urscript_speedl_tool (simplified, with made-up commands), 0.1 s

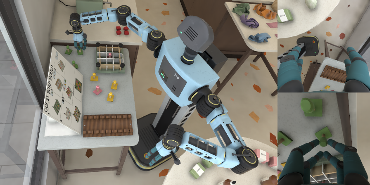R -226 1114 1119, 14 99 -3, 23 0 97, 19, tips 18 -18 131, 19 17 131, -19 6 132, -19 -8 131. L 264 981 342, 0 100 0, -89 0 -46, 112, tips 19 66 131, 19 -66 131, -19 -66 131, -19 66 131. Base. Camera 2031, 13 81 57, 99 -16 0

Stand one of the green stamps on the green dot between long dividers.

right: speedl(in_tool([0.000, 0.000, 0.000, 0.00, 0.00, 0.00]), a=5)
right: rq_move(250)
right: set_thumb([0.000, 0.039, -0.015])
right: set_index([0.000, -0.058, -0.019])
right: set_middle([0.000, -0.056, -0.027])
right: set_ring([0.000, 0.041, -0.034])
left: speedl(in_tool([0.000, 0.000, 0.000, 0.00, 0.00, 0.00]), a=5)
left: rq_move(0)
left: set_thumb([0.000, 0.000, 0.000])
left: set_index([0.000, 0.000, 0.000])
left: set_middle([0.000, 0.000, 0.000])
left: set_ring([0.000, 0.000, 0.000])
set_base([0.000, 0.000, 0.00])
